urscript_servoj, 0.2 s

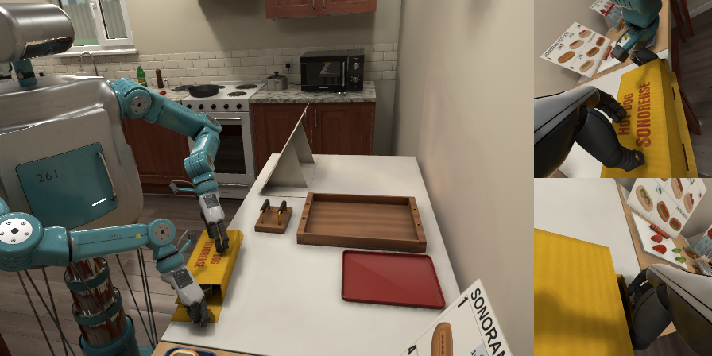R joints 56 -9 -93 63 22 -76 92, 446 91 -1, -8 1 -100, 99 -13 -8, 28, tips 16 17 107, 16 77 108, 6 44 74. L joints -13 59 -17 135 26 -57 33, 327 262 77, 1 -1 -100, -95 30 -1, 62, tips 14 -7 124, 21 -86 125, 4 -83 124. Torso joints 417. Base. Camera 1086 -250 670, -66 63 -41, 71 70 -7
servoj([0.9825, -0.1524, -1.6289, 1.1026, 0.3868, -1.3288, 1.6131]) # right
rq_move(179) # right
set_thumb([0.016, 0.017, 0.107]) # right
set_index([0.016, 0.077, 0.108]) # right
set_middle([0.006, 0.044, 0.074]) # right
servoj([-0.2214, 1.0235, -0.2962, 2.3501, 0.4494, -0.9944, 0.5802]) # left
rq_move(91) # left
set_thumb([0.014, -0.007, 0.124]) # left
set_index([0.021, -0.086, 0.125]) # left
set_middle([0.004, -0.083, 0.124]) # left
set_torso([0.417])
set_base([0.000, 0.000, 0.0000])

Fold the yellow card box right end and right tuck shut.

servoj([0.9817, -0.1663, -1.6252, 1.0874, 0.3937, -1.3284, 1.6067]) # right
rq_move(180) # right
set_thumb([0.016, 0.016, 0.106]) # right
set_middle([0.006, 0.044, 0.076]) # right
servoj([-0.2368, 1.0088, -0.3102, 2.3168, 0.4277, -0.9651, 0.5709]) # left
rq_move(99) # left
set_thumb([0.015, -0.011, 0.125]) # left
set_index([0.021, -0.084, 0.125]) # left
set_middle([0.004, -0.083, 0.125]) # left
